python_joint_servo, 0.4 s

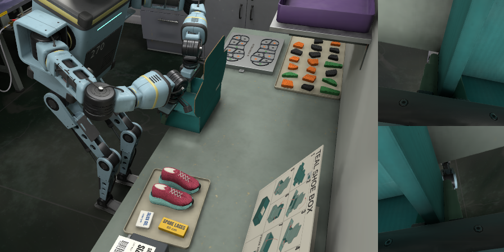R joints 100 28 -95 95 93 -87 66, 429 -113 824, -30 0 -95, 0 -100 0, 9. L joints 104 34 -100 107 80 -78 76, 435 132 823, -6 0 -100, 2 -100 0, 10. Torso joints 427. Base. Camera 999 -1089 1751, -32 69 -65, 91 40 -3
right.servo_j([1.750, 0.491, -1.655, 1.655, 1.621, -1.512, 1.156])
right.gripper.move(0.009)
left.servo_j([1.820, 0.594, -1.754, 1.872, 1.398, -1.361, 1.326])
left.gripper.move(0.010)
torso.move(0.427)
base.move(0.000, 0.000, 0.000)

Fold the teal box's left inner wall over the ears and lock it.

right.servo_j([1.739, 0.482, -1.655, 1.618, 1.650, -1.527, 1.130])
right.gripper.move(0.005)
left.servo_j([1.794, 0.543, -1.715, 1.700, 1.622, -1.457, 1.174])
left.gripper.move(0.009)
